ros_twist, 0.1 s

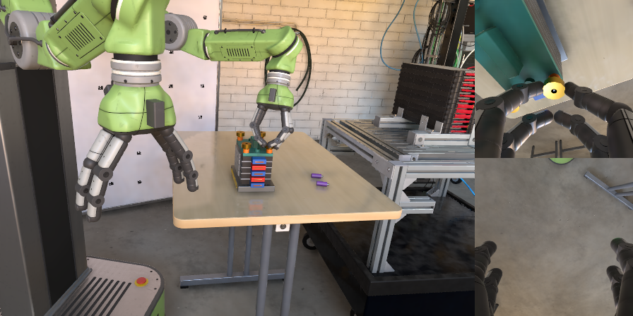R 411 -424 885, 0 0 -100, 61 79 0, 126, tips 18 -74 147, 18 74 147, -18 74 147, -18 -74 147. L 554 32 835, -5 -28 -96, 99 -16 -1, 19, tips 18 17 146, 18 -18 146, -18 -8 143, -18 8 143. Base. Camera 606 -847 1099, -14 93 -33, 98 17 5

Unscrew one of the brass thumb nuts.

right_twist: {linear: {x: 0.000, y: 0.000, z: 0.000}, angular: {x: 0.00, y: 0.00, z: 0.00}}
right_gripper: {position: 0.126}
right_thumb: {thumb_x: 0.000, thumb_y: 0.000, thumb_z: 0.000}
right_index: {index_x: 0.000, index_y: 0.000, index_z: 0.000}
right_middle: {middle_x: 0.000, middle_y: 0.000, middle_z: 0.000}
right_ring: {ring_x: 0.000, ring_y: 0.000, ring_z: 0.000}
left_twist: {linear: {x: 0.028, y: 0.014, z: 0.005}, angular: {x: 0.01, y: 0.03, z: 2.30}}
left_gripper: {position: 0.004}
left_thumb: {thumb_x: -0.002, thumb_y: -0.020, thumb_z: -0.004}
left_index: {index_x: 0.000, index_y: 0.015, index_z: -0.003}
left_middle: {middle_x: 0.000, middle_y: 0.015, middle_z: 0.007}
left_ring: {ring_x: 0.000, ring_y: -0.015, ring_z: 0.007}
cmd_vel: {linear: {x: 0.000, y: 0.000}, angular: {z: 0.00}}
